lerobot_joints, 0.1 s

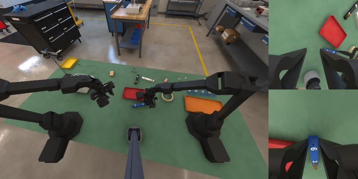R joints 62 16 113 14 40 -47, 226 -88 866, -4 26 -96, -99 -15 0, 19. L joints 64 -12 121 0 51 -92, 216 155 995, 15 -31 -94, 39 -85 35, 30. Head 0 55. Camera -88 0 1508, 57 0 -82, 0 -100 0
{"right_j1.pos": 62.1, "right_j2.pos": 15.7, "right_j3.pos": 113.2, "right_j4.pos": 14.3, "right_j5.pos": 39.6, "right_j6.pos": -46.7, "right_grip.pos": 29, "left_j1.pos": 63.5, "left_j2.pos": -11.8, "left_j3.pos": 120.7, "left_j4.pos": 0.1, "left_j5.pos": 50.8, "left_j6.pos": -91.9, "left_grip.pos": 45, "pan.pos": 0.0, "tilt.pos": 55.0}

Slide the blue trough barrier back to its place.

{"right_j1.pos": 62.1, "right_j2.pos": 15.6, "right_j3.pos": 113.2, "right_j4.pos": 13.9, "right_j5.pos": 40.0, "right_j6.pos": -46.4, "right_grip.pos": 22, "left_j1.pos": 63.5, "left_j2.pos": -11.9, "left_j3.pos": 120.8, "left_j4.pos": 0.1, "left_j5.pos": 50.7, "left_j6.pos": -89.8, "left_grip.pos": 45, "pan.pos": 0.0, "tilt.pos": 55.0}
